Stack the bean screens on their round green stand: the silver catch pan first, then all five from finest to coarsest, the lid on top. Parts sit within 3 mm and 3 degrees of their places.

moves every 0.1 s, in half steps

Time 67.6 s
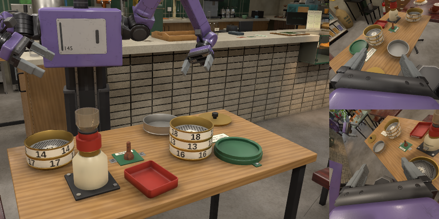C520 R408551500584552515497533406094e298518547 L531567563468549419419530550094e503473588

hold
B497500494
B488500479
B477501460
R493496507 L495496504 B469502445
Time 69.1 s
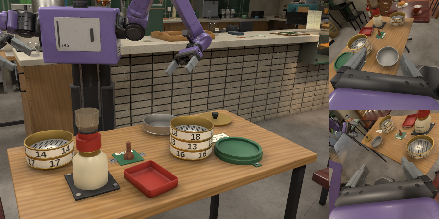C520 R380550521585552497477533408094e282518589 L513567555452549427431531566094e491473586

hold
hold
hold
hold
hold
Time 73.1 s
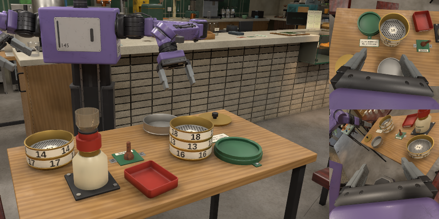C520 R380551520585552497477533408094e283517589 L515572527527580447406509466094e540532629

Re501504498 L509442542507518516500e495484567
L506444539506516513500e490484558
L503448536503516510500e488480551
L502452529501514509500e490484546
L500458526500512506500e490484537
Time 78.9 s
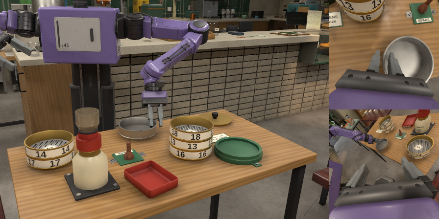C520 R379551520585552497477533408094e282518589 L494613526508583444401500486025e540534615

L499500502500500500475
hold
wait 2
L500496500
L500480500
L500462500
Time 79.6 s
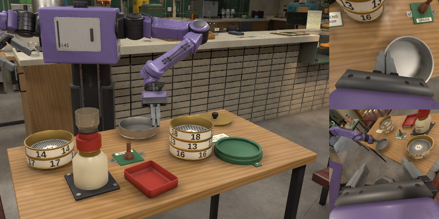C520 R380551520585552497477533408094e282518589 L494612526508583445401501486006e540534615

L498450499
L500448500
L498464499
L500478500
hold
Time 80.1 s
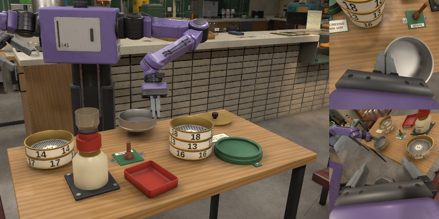C520 R380551520585552497477533408094e282518589 L493604526508583444401501486006e540533618

hold
hold
L505480498499498502500
L515458495499496502500
L536430484499490502500
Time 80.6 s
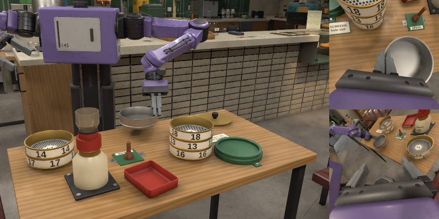C520 R380551520585552497477533408094e282518589 L495600525509583445401500485006e540533619

L559410476500484500500
L579402469500478500500
L590402463500474500500
L602412459500470500500
L613428455499468502500
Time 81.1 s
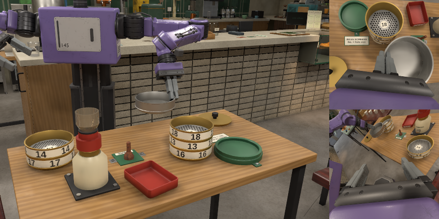C520 R380551520585552497477533408094e282518589 L511582519518583447405500469006e540531623

L622450452499464502500
L630472450500462500500
L630494450500464500500
L622510454498466499500
L599518462498472499500
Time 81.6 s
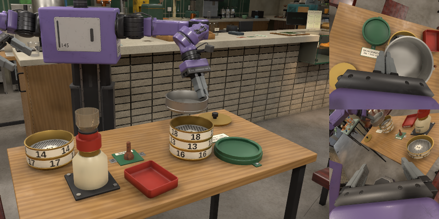C520 R380551520585552497477533408094e282518589 L537579509529583453415500447006e540531617

L573518473498478499500
L541512484
L520506493
hold
hold
hold
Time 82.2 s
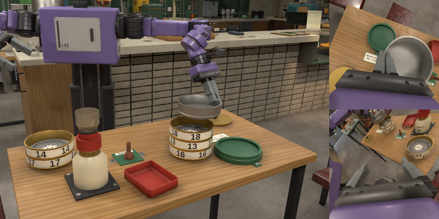C520 R380551520585552497477533408094e282518589 L544581506533583455419500441006e540531614

L517488496500498500500
L537476489500496500500
L568456480500492500500
L590444473500490500500
L609438470497488501500
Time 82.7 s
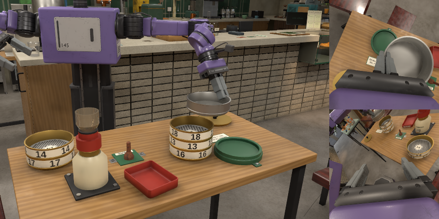C520 R380551520585552497477533408094e282518589 L553576503535583457421501438006e539530611

L616444469498486499500
L611472471498486499500
L597508474498488499500
L568558480
L541598488498496499500
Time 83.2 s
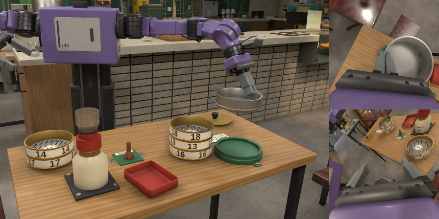C520 R380551520585552497477533408094e282518589 L573572498538583459427500432006e537529603

L519626495
L506634500
L501626503
L497610503
L497584503
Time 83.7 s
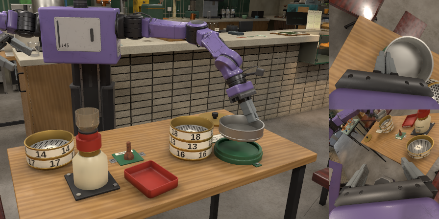C520 R380551520585552497477533408094e282518589 L576597497539583459427500431006e536533599

L497560501
L497540501
L499528502
L499522502
L497518501
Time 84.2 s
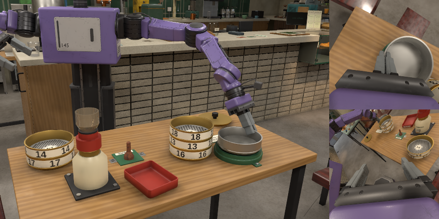C520 R380551520585552497477533408094e282518589 L576606497539583459427500431006e535535597

L497512501
hold
hold
hold
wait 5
L500498500500500500519
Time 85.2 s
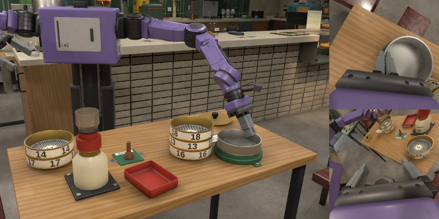C520 R380551520585552497477533408094e282518589 L576608497539583459427500431006e535536596

hold
hold
hold
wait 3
L499478502
L497454501
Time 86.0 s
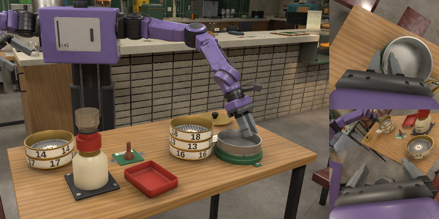C520 R380551520585552497477533408094e282518589 L576607497538583460427500431025e535535597

L483424500500502500500
L464406499500506500500
L432406497500510500500
L405418495502516501500
L382440494502520501500
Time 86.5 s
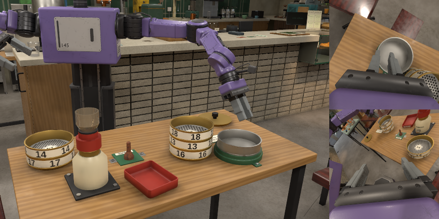C520 R380551520585552497477533408094e282518589 L567591497537583458424500435025e537531602

L371456494502522501500e505498515
L367472492502522501500
L376484494502520501500
L401498495500516500500
L432510497499512502500
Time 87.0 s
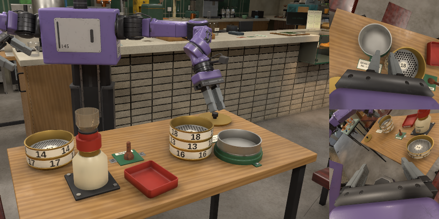C520 R379551520585552497477533408094e282518589 L543585495530583454416501446025e537531604

L462512498
hold
L494504500
hold
hold
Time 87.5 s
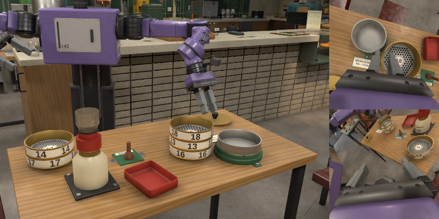C520 R380551520585552497477533408094e282518589 L538586495528583452414500449025e537531603

L499518502
L501536503503500499500
L501550503
L500550500
L498540499
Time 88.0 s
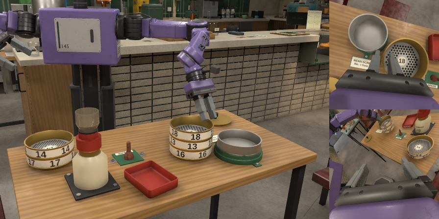C520 R380551520585552497477533408094e282518589 L538594495529584453414501449025e537532602

L500530500
hold
L500508500
hold
hold
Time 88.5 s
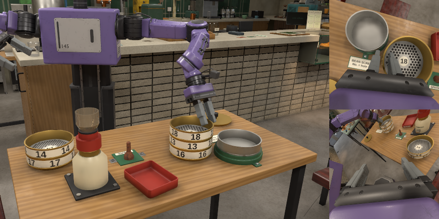C520 R380551520585552497477533408094e282518589 L538597495529584453414501449025e537532601

hold
L499498502500500500475
hold
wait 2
L500488500
L500470500
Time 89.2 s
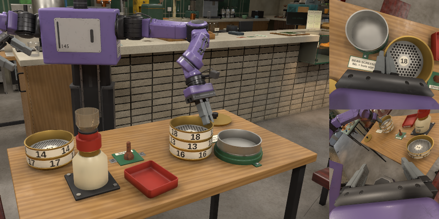C520 R380551520585552497477533408094e282518589 L538597495529584454414501449006e537532602

L500454500
L500448500
L499456502
hold
L498486499
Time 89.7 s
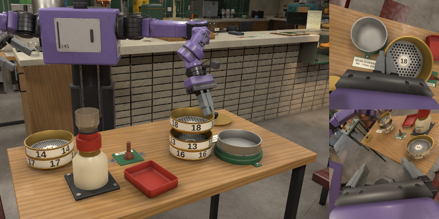C520 R380551520585552497477533408094e282518589 L538588495529584454414501449006e537531603

hold
hold
L500498500497500501500
hold
L499498502
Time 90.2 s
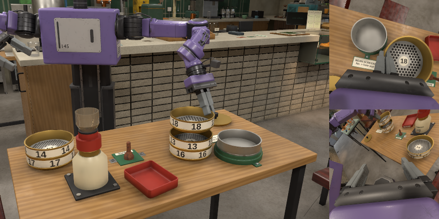C520 R380551520585552497477533408094e282518589 L538588495529583453414501449006e537531603

hold
L499498504
L498494521499502502500
L497490544499504502500
L499482579499508502500
L496478608499512502500e517504610
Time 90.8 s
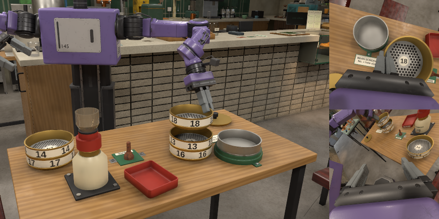C520 R380551520585552497477533408094e282518589 L538587501527584452413500450006e539531609

Re500496500 L495476627502516501500e512500632
L494478635502516501500e502498641
L495494638502516501500e492500645
L495514631502514501500e481500639
L495554610501512503500
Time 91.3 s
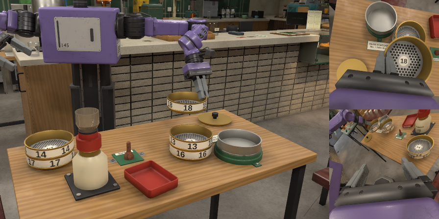C520 R380551520585552497477533408094e282518589 L537584527522584450408500460006e539532636

L495588582501510503500
L498614549
L497620525
L498604510
L499580504
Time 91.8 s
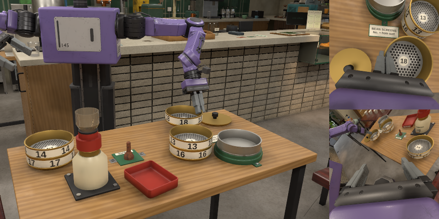C520 R380551520585552497477533408094e282518589 L536605537519584450407500464006e537533644

L499554502
L497534501
L499518502
hold
hold
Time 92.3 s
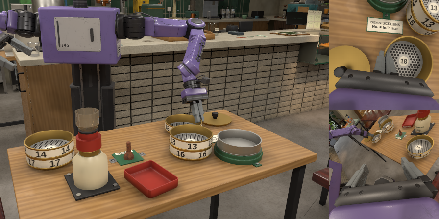C520 R380551520585552497477533408094e282518589 L536612537519584450407500464006e538533641

hold
hold
L498500499500500500519
hold
hold
hold
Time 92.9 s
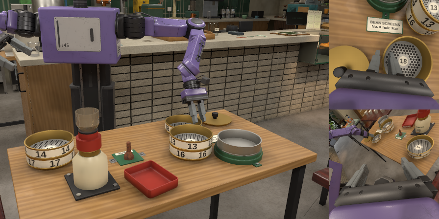C520 R380551520585552497477533408094e282518589 L536613537519584450407500464025e538533641

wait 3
L499478502
L501454498
L500424483498494499500
L501408460498490499500
L499412426497480497500
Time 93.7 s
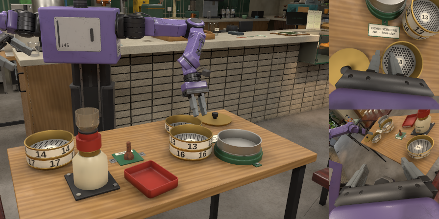C520 R380550520585552497477533408094e282518589 L536603535520584450408500462025e538533642

L499428399497472497500
L499450377497466497500
L499466366495462496500
L498482366495462496500
L498492374495464496500
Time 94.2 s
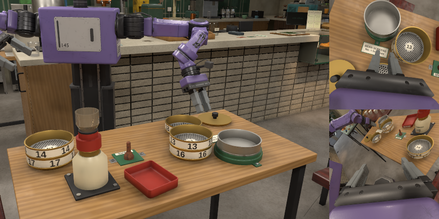C520 R380551520585553497477533408094e282518589 L536593512533582454418500442025e540532617

L499504400495472496500
L500514431496482499500
Re500500500 L500516463496490499500e487508456
hold
hold
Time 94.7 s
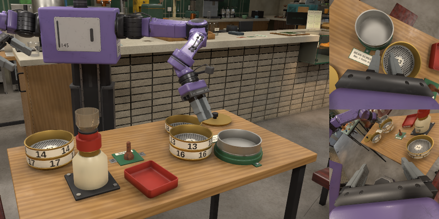C520 R379551520585552497477533408094e282518589 L536594498540581457427500432025e536531601

hold
hold
hold
L500516500
L499534502
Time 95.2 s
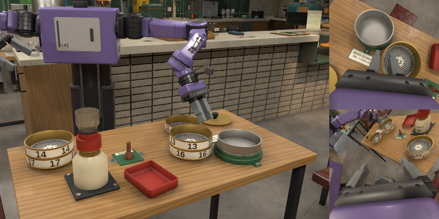C520 R379551520585552497477533408094e282518589 L536595498540581457427500432025e536532601

L499548502
L499550502
L500540500
L500530500
L500516500
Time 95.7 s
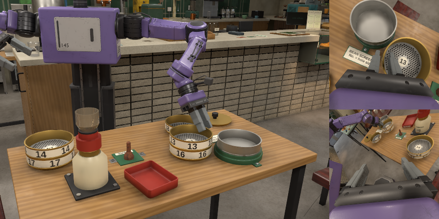C520 R380551520585552497477533408094e282518589 L536604498540581457427500432025e536533599

hold
hold
hold
L500500500500500500475
hold
hold
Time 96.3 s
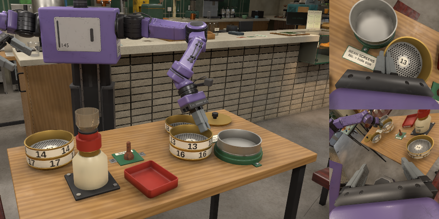C520 R380551520585552497477533408094e282518589 L536604498540581457427500432006e536534599

hold
L500490500
L500472500
L500454500500500500500
L498446499
L497454501
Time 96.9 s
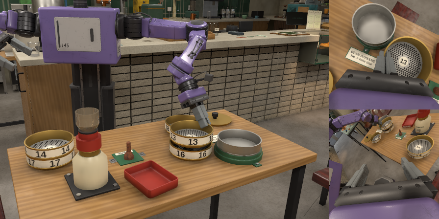C520 R380551520585552497477533408094e282518589 L536599498540581457427500432006e536532600

L499470502
hold
hold
hold
hold
L506484500
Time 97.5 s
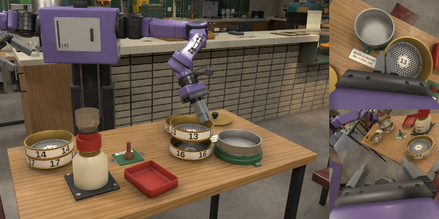C520 R380551520585552497477533408094e282518589 L536596498540581457427500432006e536532600

L518472498
L550466498499498502500
L580468500499496502500
L612476499499494502500
L627482499497492501500
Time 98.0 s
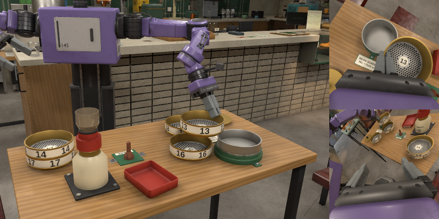C520 R379551520585552497477533408094e282518589 L547591498540581458428500431006e537531603

L636492500498492499500
L634500499498492499500
L616512501
L590526501498496499500
L556534501
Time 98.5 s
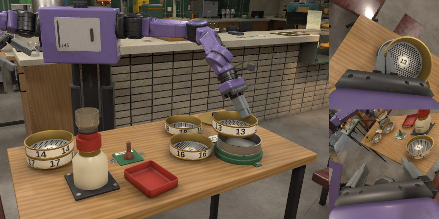C520 R380551520585552497477533408094e282518589 L572592498542581460431500428006e537531602

L527536502
L508530501
L500524500
L498520499
L497518501
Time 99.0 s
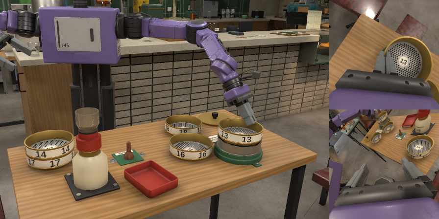C520 R380551520585552497477533408094e282518589 L575598497543581459431500427006e536532600

L499512502
hold
L500500500499500502500
hold
hold
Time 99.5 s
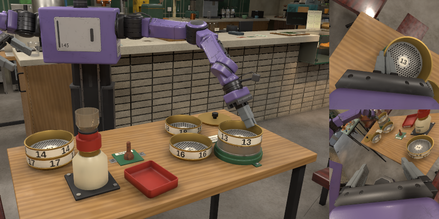C520 R380551520585552497477533408094e282518589 L575600498542581460431499427006e536533599

hold
L497500501500500500519
hold
hold
hold
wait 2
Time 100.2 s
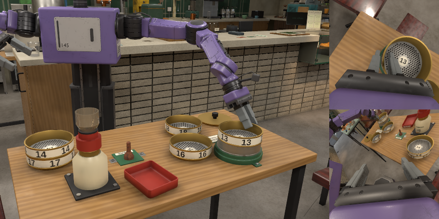C520 R380551520585552497477533408094e282518589 L575600498542581460431499427025e536533599

hold
L500476500
L498454499
L483426495500502500500
L460414493500506500500
L422422484500514500500
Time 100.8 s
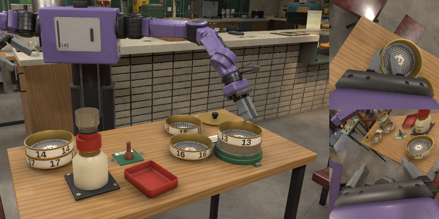C520 R380551520585552497477533408094e282518589 L573591497542581459431499428025e537531601

L390444478500518500500
L368472473500522500500
L360490472500524500500e498502488
L357502471500524500500e495504481
L356506473500524500500e494506472
